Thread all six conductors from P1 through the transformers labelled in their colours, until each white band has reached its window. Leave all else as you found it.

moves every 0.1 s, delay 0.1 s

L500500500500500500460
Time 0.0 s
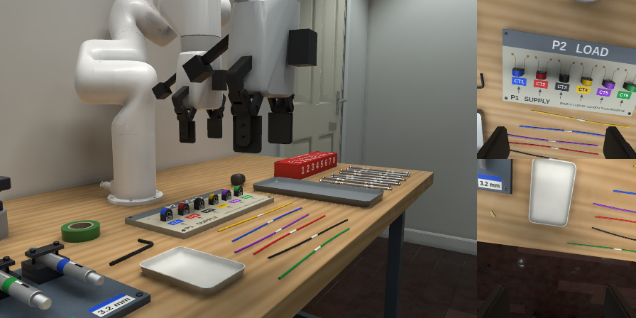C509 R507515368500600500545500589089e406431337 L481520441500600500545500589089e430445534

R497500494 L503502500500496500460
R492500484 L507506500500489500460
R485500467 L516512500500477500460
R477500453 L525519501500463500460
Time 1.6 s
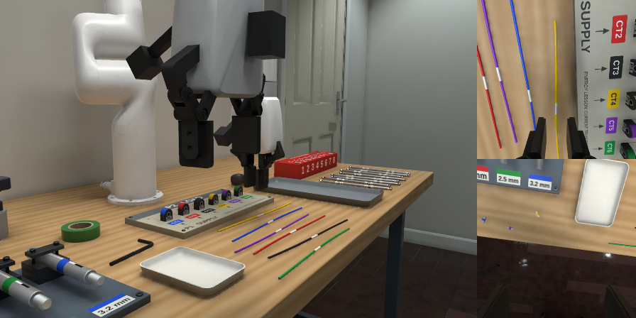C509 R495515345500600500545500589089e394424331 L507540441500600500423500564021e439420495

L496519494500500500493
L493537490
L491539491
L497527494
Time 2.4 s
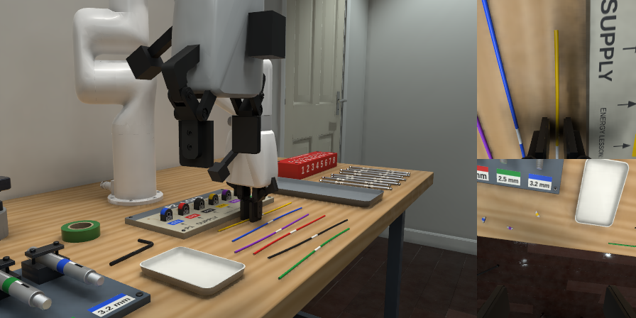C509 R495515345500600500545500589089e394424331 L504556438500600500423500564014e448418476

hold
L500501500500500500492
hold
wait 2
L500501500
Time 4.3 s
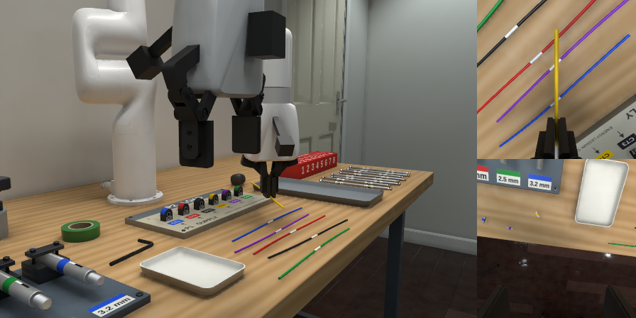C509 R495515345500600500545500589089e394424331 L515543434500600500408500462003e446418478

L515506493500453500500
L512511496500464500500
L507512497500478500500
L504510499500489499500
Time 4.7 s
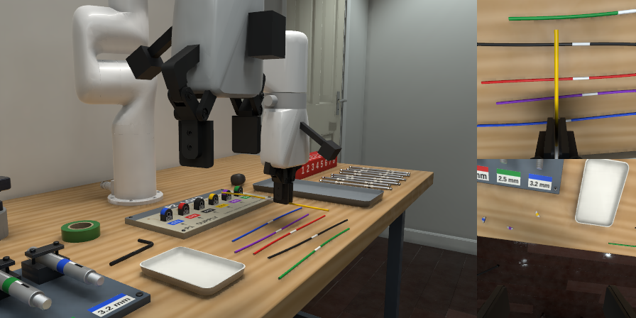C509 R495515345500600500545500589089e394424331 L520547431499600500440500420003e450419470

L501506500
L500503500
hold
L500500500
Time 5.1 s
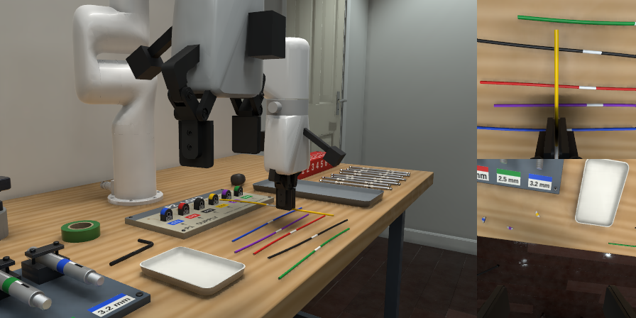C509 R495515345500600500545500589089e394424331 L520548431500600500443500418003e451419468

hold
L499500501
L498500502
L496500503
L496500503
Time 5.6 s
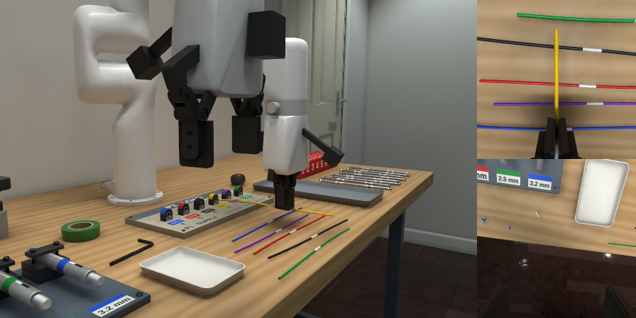C509 R495515345500600500545500589089e394424331 L519548432500600500443500418003e450419469

L495500504
L493500505
L493500504
L497500502
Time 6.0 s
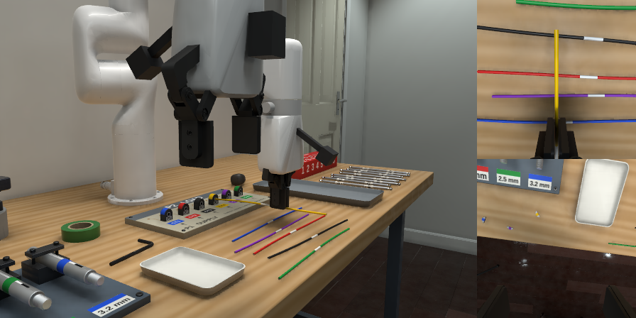C509 R495515345500600500545500589089e394424331 L517548433500600500443500418003e449418472

hold
hold
hold
L492501505
L483502511
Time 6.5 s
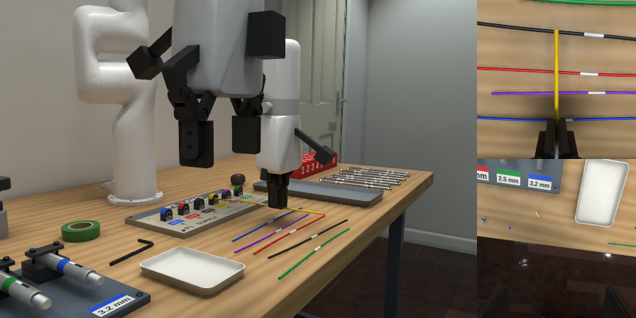C509 R495515345500600500545500589089e394424331 L517548434500600500443500418003e448418473

L473503519
L466503524e480500537
L460504528e473502543
L460503527e467506543
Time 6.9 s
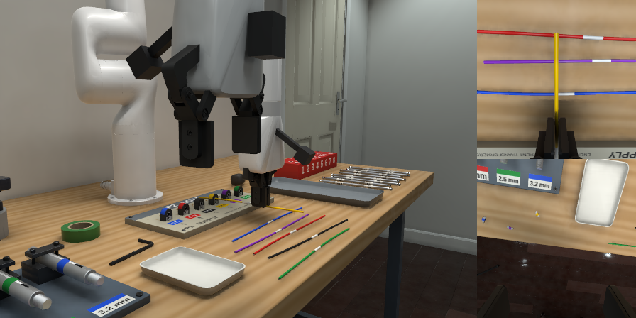C509 R495515345500600500545500589089e394424331 L505550442500600500443500418003e440418487

L465501524
L472501519
L484501511
L493500505501500501511
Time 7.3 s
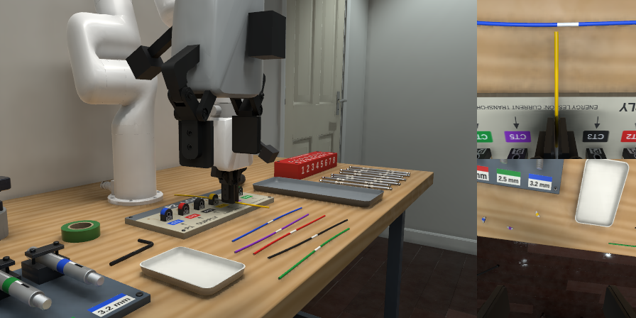C509 R495515345500600500545500589089e394424331 L492550451501600500443500418003e428421499

hold
hold
hold
hold
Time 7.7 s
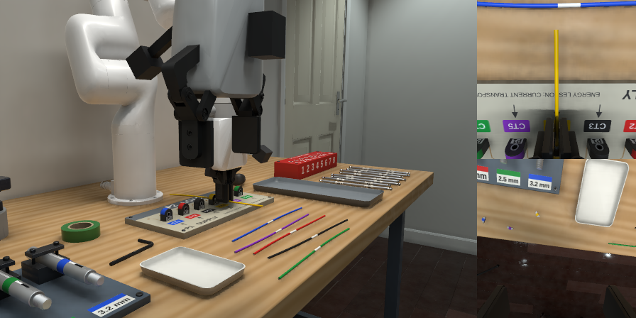C509 R495515345500600500545500589089e394424331 L491550452500600500443500418012e427421499

hold
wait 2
L500499500
L500490499500501500500
L502481497500504500500
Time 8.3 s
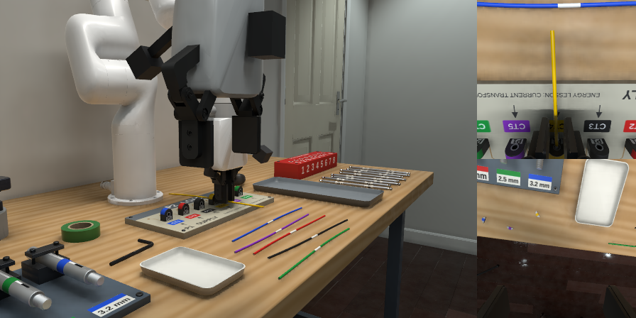C509 R495515345500600500545500589089e394424331 L491550452500600501442500418014e426422500

L507481492500515500500
L511487485500527500500
L517493477500541500500
L521497471500550500500
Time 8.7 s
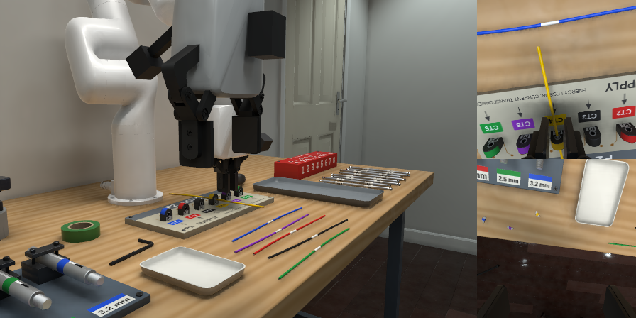C509 R495515345500600500545500589089e394424331 L494543447500600500423500437014e429422503

L523500469500555500500
L523501468500556500500
L523500470500554500500
L521500472500550500500
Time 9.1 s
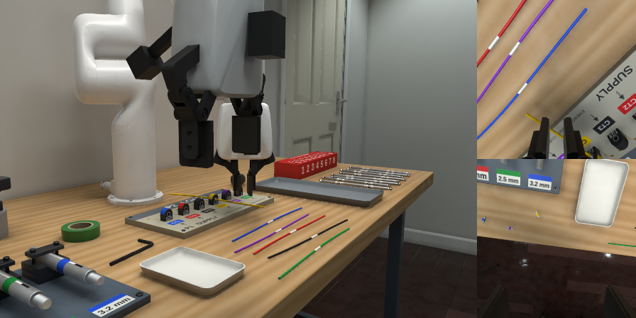C509 R495515345500600500545500589089e394424331 L503543435500600500400500509014e444419490

L516501479499538500500
L510502485499525500500
L505502494500512500500
hold
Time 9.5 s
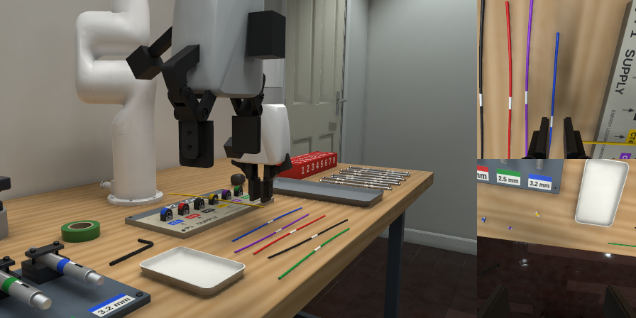C509 R495515345500600500545500589089e394424331 L509544427500600500416500554014e448418481

hold
L500500500499500499500
hold
L500500500500500500500
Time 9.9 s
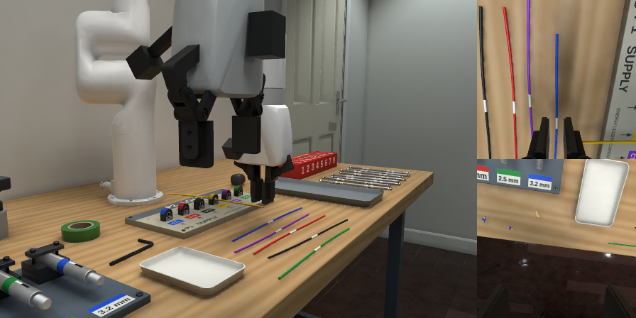C509 R495515345500600500545500589089e394424331 L509544427500600500417500555014e448418481

L500507499
L499519499
L498526500
L500526500
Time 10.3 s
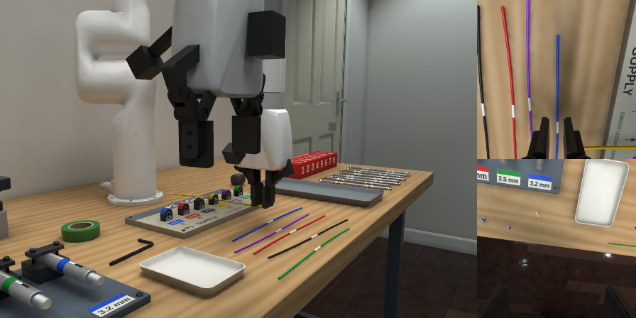C509 R495515345500600500545500589089e394424331 L509549426500600500417500556014e449418472

L501520500
L500513500
L500506501
hold
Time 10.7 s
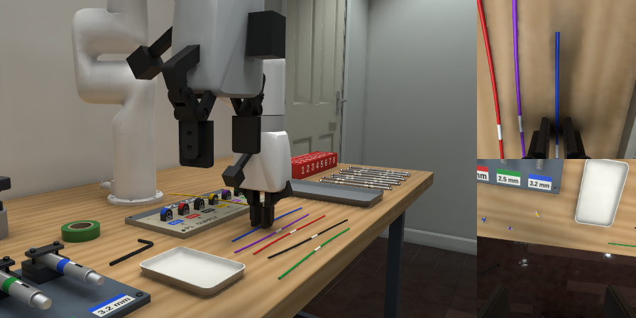C509 R495515345500600500545500589089e394424331 L509556426500600500417500555014e449420463

L500502501500499500493
hold
L500501500500500500500
hold
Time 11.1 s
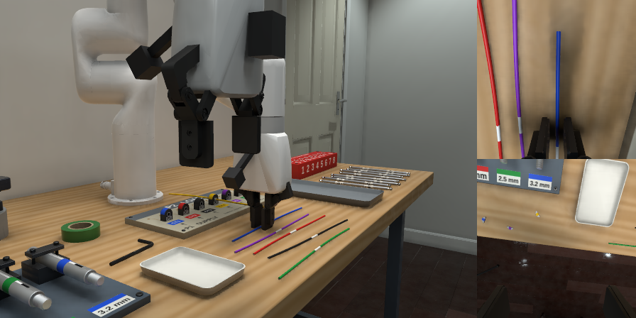C509 R495515345500600500545500589089e394424331 L509556426500600500416500555010e449420462

hold
L499501500500500500497
hold
hold
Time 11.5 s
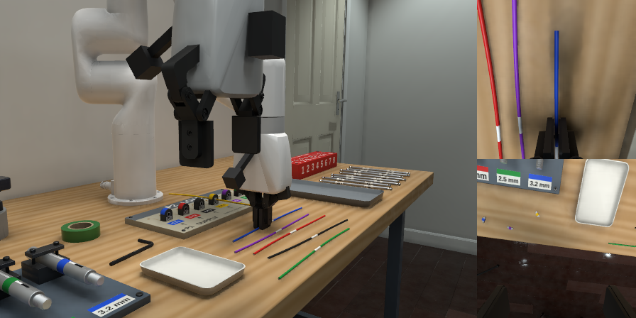C509 R495515345500600500545500589089e394424331 L509556426500600500416500555003e449420462

hold
hold
L499490500500500500509
L499479498500498500500
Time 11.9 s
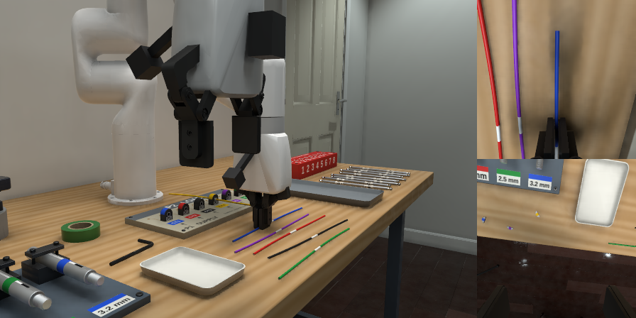C509 R495515345500600500545500589089e394424331 L509556426500600500417500555003e449419465

L499469494499490500500e501496551
L496467489500480501500
L495477484501467501500
L492490477501456500500
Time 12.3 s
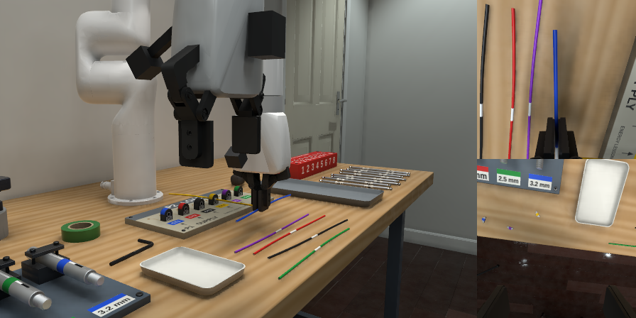C509 R495515345500600500545500589089e394424331 L508544423500600499407500538003e449418480

L490498472500448500500
L490500471500446500500
L490499471499446500500
L489501472500448500500
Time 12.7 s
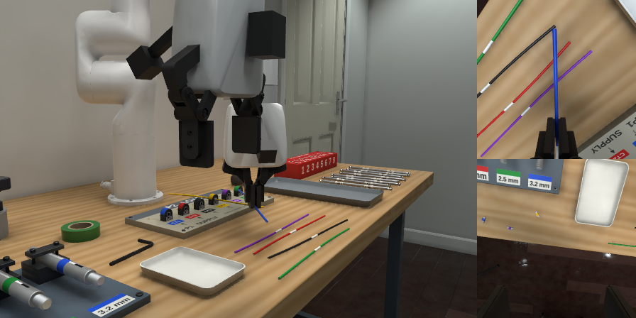C509 R495515345500600500545500589089e394424331 L504543412500600500406500467003e447418472

L492504477499455500500
L493509482500467500500
L497510491500480500500
L498509495499491500500
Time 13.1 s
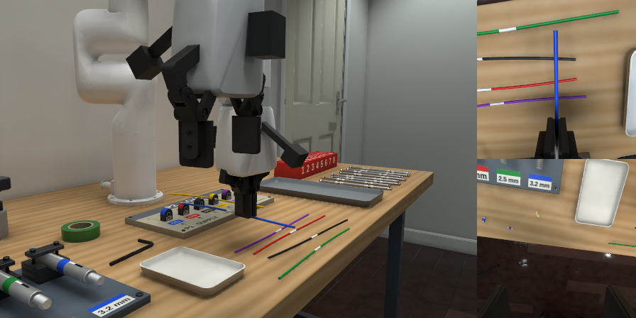C509 R495515345500600500545500589089e394424331 L501545404500600501439501421003e447419464

L501505499499497500500
hold
hold
hold
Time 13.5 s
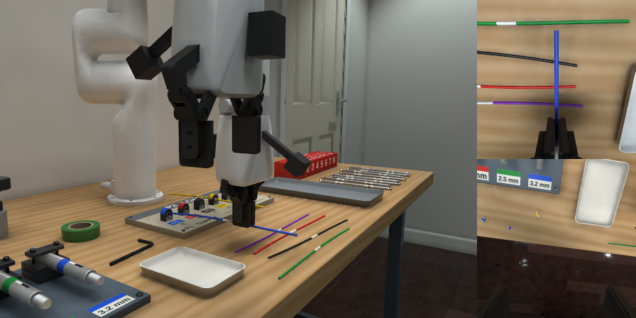C509 R495515345500600500545500589089e394424331 L501547403500600500443500418003e447419462

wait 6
L498502501
L496504502
L495504503
L495502503
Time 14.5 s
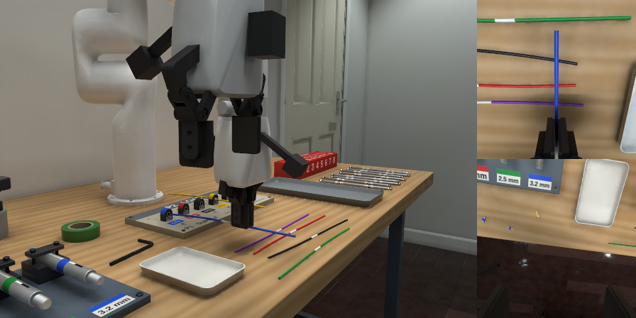C509 R495515345500600500545500589089e394424331 L499548404500600500443500418003e447419462

L494500504
L492500505
hold
hold
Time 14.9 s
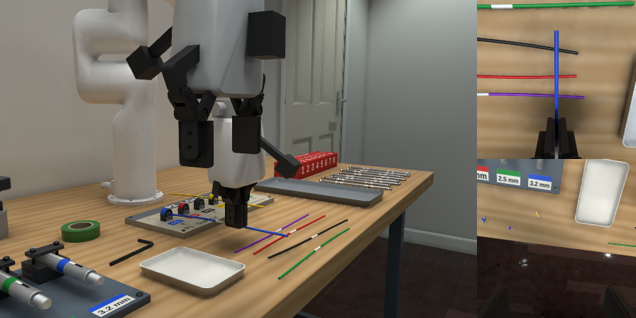C509 R495515345500600500545500589089e394424331 L497548405500600500443500418003e447419465

hold
L493501506
L484502512
L472504520
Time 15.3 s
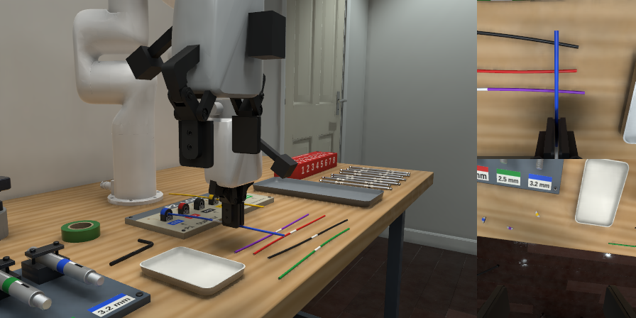C509 R495515345500600500545500589089e394424331 L494549408500600500443500418003e446418469

L465503524e501498541
L460504527e500500546
L460503527
L465502524
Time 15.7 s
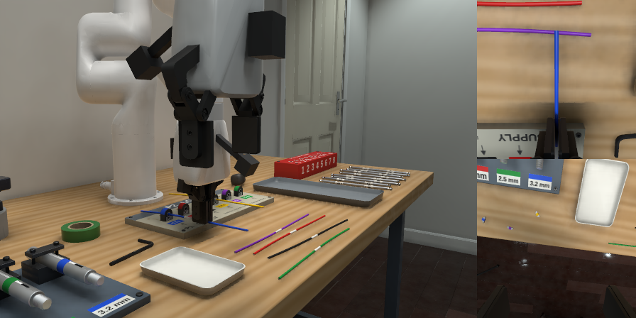C509 R495515345500600500545500589089e394424331 L479550418500600500443500418003e446418486

L474501519
L485500511
L493500505501500500511
L498500501
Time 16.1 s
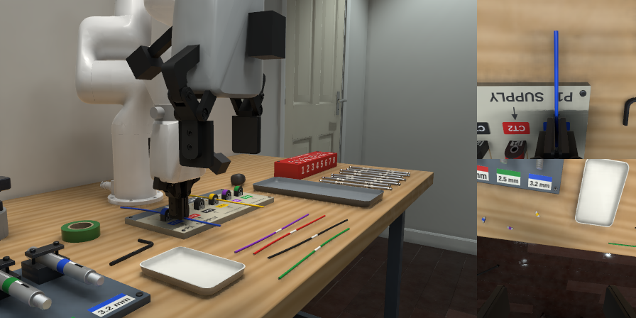C509 R495515345500600500545500589089e394424331 L471550423501600500443500418003e443420495

hold
hold
hold
hold
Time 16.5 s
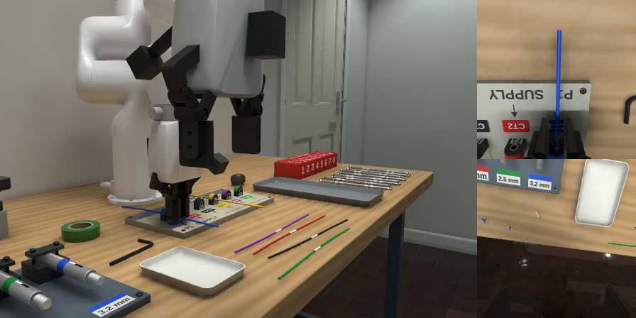C509 R495515345500600500545500589089e394424331 L471550423500600500443501418014e443420495

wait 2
L501490500500498500500
L505481500500495500500
L518479500499484500500
L531486502500472501500
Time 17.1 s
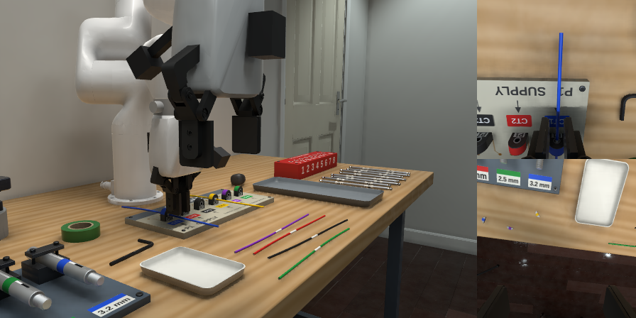C509 R495515345500600500545500589089e394424331 L473546423501600500447500415014e441422501

L546493502500458501500
L555498503500449500500
L560500503500445500500e511492459
L561500503500444500500
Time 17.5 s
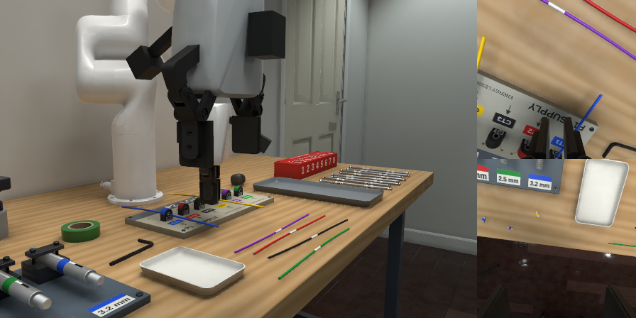C509 R495515345500600500545500589089e394424331 L492543424500600500506500400014e442418489

L559500503501445500500
L555501504501449499500
L542502503500462499500
L528502502500475499500
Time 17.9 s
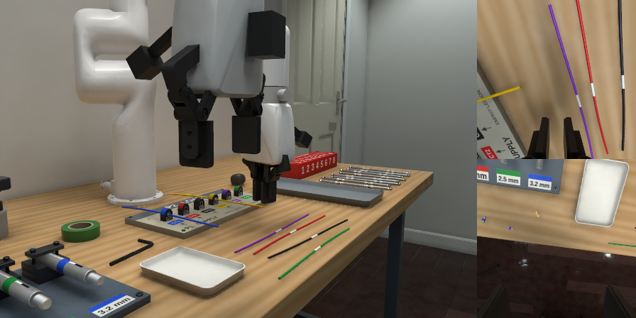C509 R495515345500600500545500589089e394424331 L515543426499600500572501431014e448418472

L513501500500488499500
hold
hold
hold
